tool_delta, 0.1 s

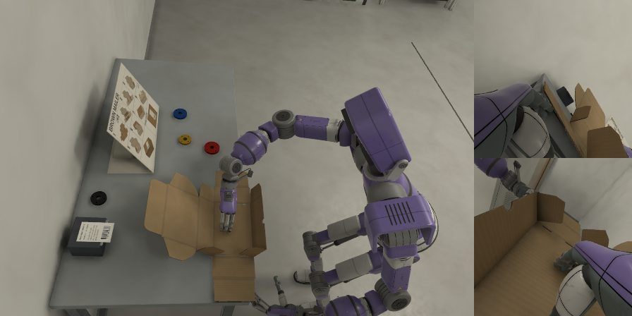R 101 1258 733, -2 100 -1, -1 -1 -100, 96, tips 15 -12 123, 21 106 124, 4 107 125, -13 107 121. L 238 1283 465, -50 -9 86, 87 3 50, 91, tips 15 7 124, 21 -100 125, 4 -98 126, -13 -101 122. Base. Camera 2054, 8 77 63, 99 -11 0

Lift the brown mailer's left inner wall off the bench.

R504496513506502499492t500500500i500500500m502488503r499499500 L522492498488485510500t500499500i500501500m500498500r500500499 B500500500
